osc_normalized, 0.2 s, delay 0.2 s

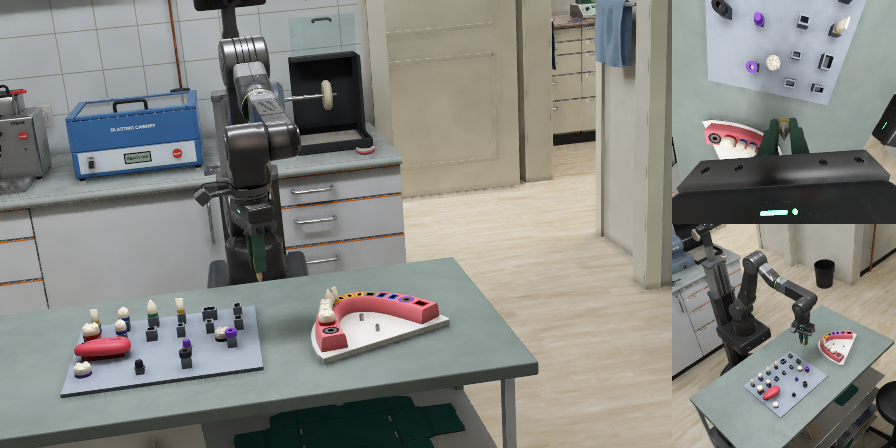R 615 15 1011, 0 0 -100, -95 -33 0, 15. Base. Camera 2191 45 1567, -95 7 -30, 10 99 -8

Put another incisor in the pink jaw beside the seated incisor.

[-0.002, 0.283, -0.004, 0.006, 0.001, 0.124, 1.00, 0.000, 0.000, 0.000]
